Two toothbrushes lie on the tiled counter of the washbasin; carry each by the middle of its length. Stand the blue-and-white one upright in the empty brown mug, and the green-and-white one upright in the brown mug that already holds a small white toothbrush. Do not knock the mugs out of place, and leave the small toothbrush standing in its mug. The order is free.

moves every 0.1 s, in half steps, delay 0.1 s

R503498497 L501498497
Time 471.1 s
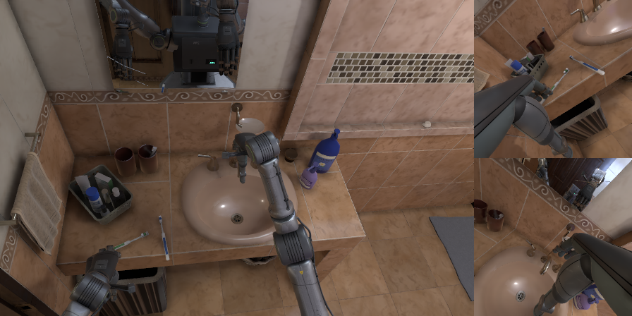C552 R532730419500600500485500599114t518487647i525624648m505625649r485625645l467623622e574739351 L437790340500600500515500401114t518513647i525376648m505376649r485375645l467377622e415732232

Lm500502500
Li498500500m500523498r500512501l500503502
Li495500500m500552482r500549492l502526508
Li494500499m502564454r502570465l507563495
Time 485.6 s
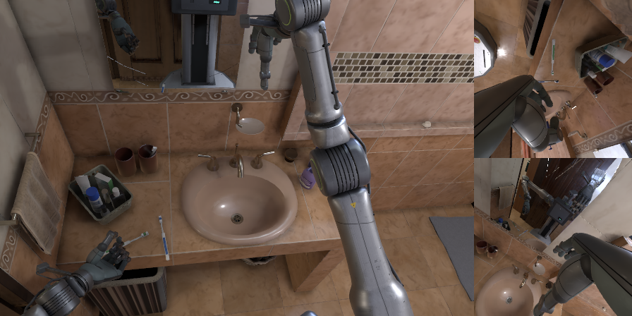C552 R532630420500600500485500599114t518487647i525624648m505625649r485625645l467623622e574639352 L445749356537489592483402495013t520466628i521422629m507449589r488452579l474453571e380716234

L515532495470476465500
L515532500471476467500
L512532505471476467500
L511530507470474470500
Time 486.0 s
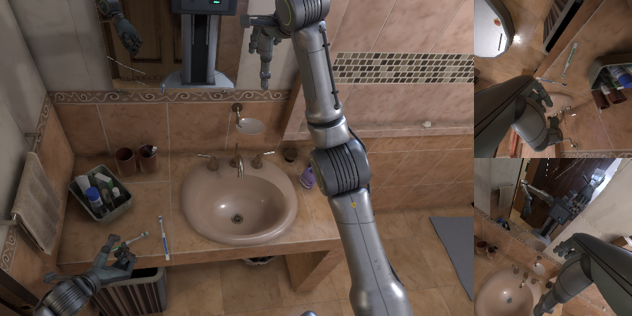C552 R532630420500600500485500599114t518487647i525624648m505625649r485625645l467623622e574639352 L446754356524497597467406506013t520466628i521422629m507449589r488452579l474453571e382731236

L508530512470472470500
L505528515470472472500
L502528518470470472500
L500528521470470472500
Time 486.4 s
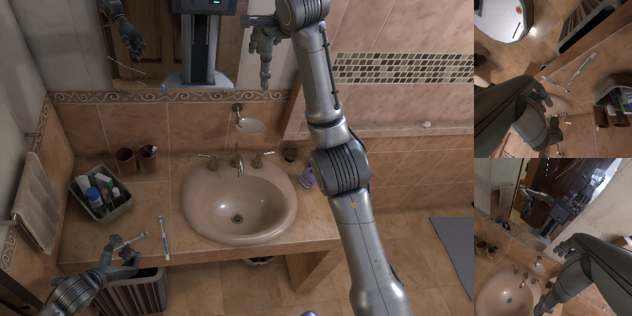C552 R532630420500600500485500599114t518487647i525624648m505625649r485625645l467623622e574639352 L446760358510510599450415514013t520466628i521422629m507449589r488452579l474453571e385746243

L499526523470468472500
L499526525469468474500
L499524525469470474500
L502524527469470474500
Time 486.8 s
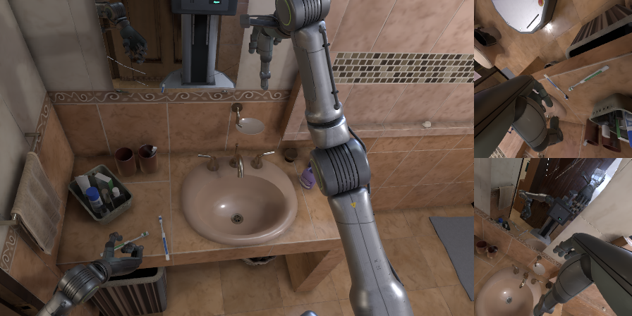C552 R532630420500600500485500599114t518487647i525624648m505625649r485625645l467623622e574639352 L445766363494529596433428518013t520466628i521422629m507449589r488452579l474453571e390758254

L504524526469470474500
L508522527467470475500
L513522527467470475500
L517522528467472475500
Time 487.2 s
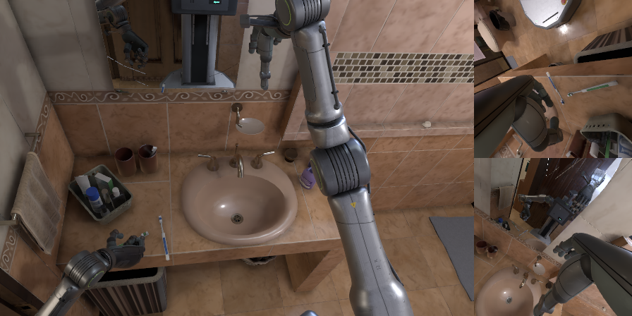C552 R532630420500600500485500599114t518487647i525624648m505625649r485625645l467623622e574639352 L445770366486544589422440517013t520466628i521422629m507449589r488452579l474453571e397768266

L519522528465474473500
L521520527465474473500
L523518526465474475500
L524518524465474475500
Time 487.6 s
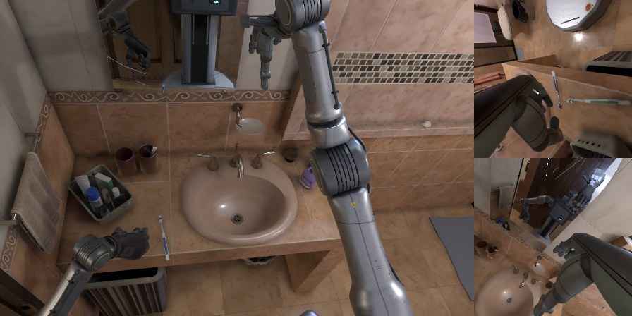C552 R532630420500600500485500599114t518487647i525624648m505625649r485625645l467623622e574639352 L447775371481563576412455515013t520466628i521422629m507449589r488452579l474453571e405774279

L524518524465472475500
L524518524463472476500
L526518523464472478500
L528520523464472478500
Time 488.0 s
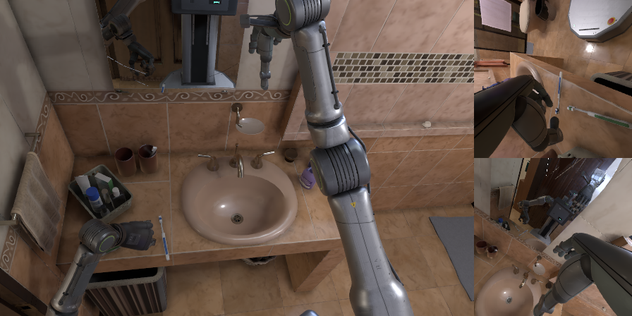C552 R532630420500600500485500599114t518487647i525624648m505625649r485625645l467623622e574639352 L451780374481581556404472508013t520466628i521422629m507449589r488452579l474453571e413778291

L528520523464472478500
L530520522464472480500
L530520522464472480500
L532520522464472480500
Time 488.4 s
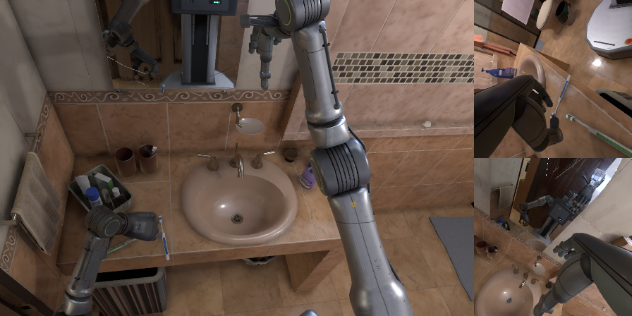C552 R532630420500600500485500599114t518487647i525624648m505625649r485625645l467623622e574639352 L455784377484591538401483498013t520466628i521422629m507449589r488452579l474453571e420780300

L531520520464470480500
L531522520465470482500
L531524520465470482500
L531526520465470482500
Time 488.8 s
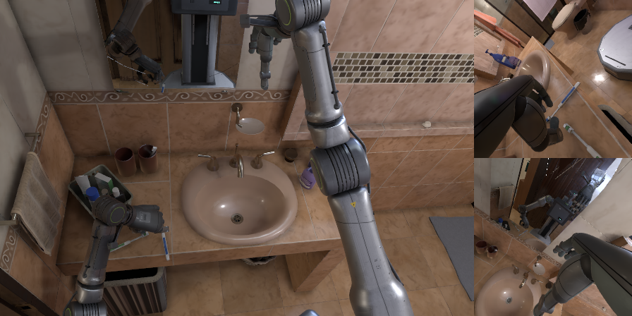C552 R532630420500600500485500599114t518487647i525624648m505625649r485625645l467623622e574639352 L460788379490598517401493484013t520466628i521422629m507449589r488452579l474453571e427782306

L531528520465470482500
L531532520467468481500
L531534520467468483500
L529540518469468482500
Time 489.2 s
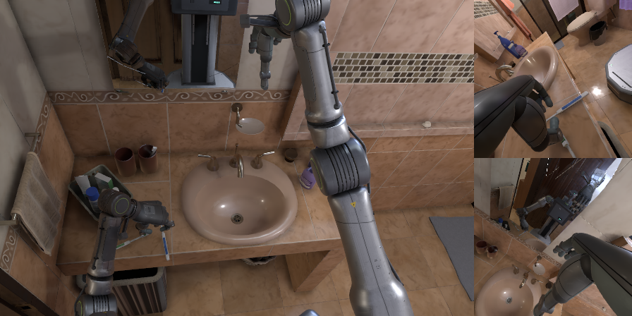C552 R532630420500600500485500599114t518487647i525624648m505625649r485625645l467623622e574639352 L465793382499600496405498469013t520466628i521422629m507449589r488452579l474453571e433783311

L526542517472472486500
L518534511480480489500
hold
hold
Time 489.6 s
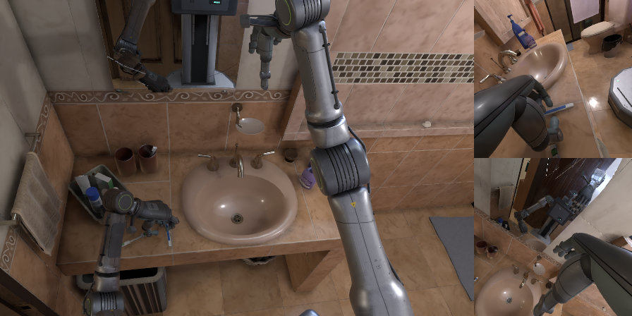C552 R532630420500600500485500599114t518487647i525624648m505625649r485625645l467623622e574639352 L469800384509598481411500455013t520466628i521422629m507449589r488452579l474453571e437785312

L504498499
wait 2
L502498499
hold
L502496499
